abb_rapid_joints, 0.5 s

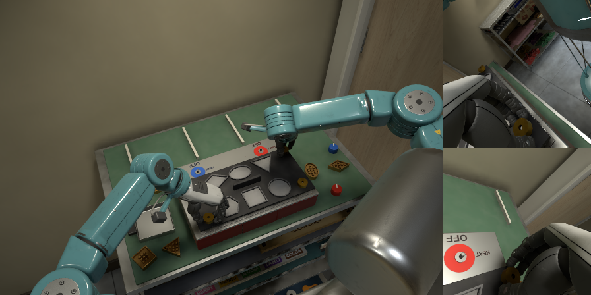R joints 122 10 -106 84 78 -101 122, 592 -90 935, 0 0 -100, 61 -79 0, 23, tips 15 27 125, 24 64 125, 6 65 125. L joints 115 57 -95 105 126 -70 -56, 466 189 934, 1 1 -100, 18 98 1, 22, tips 15 -28 124, 25 -65 125, 6 -65 125. Torso joints 187. Base. Camera 14 309 1683, 64 -23 -73, -37 -93 -3
T_ROB_R: MoveAbsJ [121.7,10.0,-105.5,83.8,78.0,-100.5,122.2], vmax, fine, tool0;
T_ROB_R: g_MoveTo 22.5;
T_ROB_R: Set_thumb [14.9,26.8,124.8];
T_ROB_R: Set_index [23.9,64.0,125.3];
T_ROB_R: Set_middle [5.6,64.7,124.8];
T_ROB_L: MoveAbsJ [115.0,56.6,-95.5,105.5,126.2,-70.0,-56.3], vmax, fine, tool0;
T_ROB_L: g_MoveTo 22.0;
T_ROB_L: Set_thumb [14.5,-27.8,124.3];
T_ROB_L: Set_index [24.6,-64.5,125.1];
T_ROB_L: Set_middle [6.4,-65.0,125.0];
Set_torso [187.3];
Set_base [0.0,0.0,0.0];

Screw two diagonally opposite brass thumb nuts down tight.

T_ROB_R: MoveAbsJ [122.8,29.0,-105.0,102.8,68.9,-69.3,76.7], vmax, fine, tool0;
T_ROB_R: g_MoveTo 26.7;
T_ROB_R: Set_thumb [13.7,25.8,123.8];
T_ROB_R: Set_index [23.9,67.0,125.2];
T_ROB_R: Set_middle [5.6,67.2,124.8];
T_ROB_L: MoveAbsJ [126.5,66.0,-106.0,129.4,86.9,-52.8,21.3], vmax, fine, tool0;
T_ROB_L: g_MoveTo 27.2;
T_ROB_L: Set_thumb [15.4,-25.3,124.4];
T_ROB_L: Set_index [24.5,-67.7,125.1];
T_ROB_L: Set_middle [6.4,-68.4,125.0];
Set_base [-0.1,0.0,0.0];
